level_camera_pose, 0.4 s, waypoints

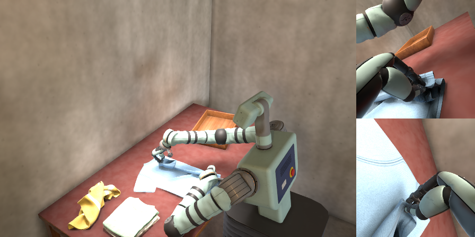R -125 1090 1428, 14 97 19, -97 10 20, 0, tips 13 26 104, 18 38 104, 4 37 104. L 172 1109 1314, 25 89 38, 8 37 -92, 0, tips 12 -29 103, 17 -34 103, 3 -36 105. Base. Camera 1151, -1 50 87, 100 2 0
R469773607514597519403510520000t500500500i500500500m500500500 L543777579525589538508537408000t500500500i500500500m500500500 B500500500

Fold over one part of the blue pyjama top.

R470772609516596521403511520000t504531486i497482490m501491494 L543777579526588538507538408000t504474488i498515491m502508495
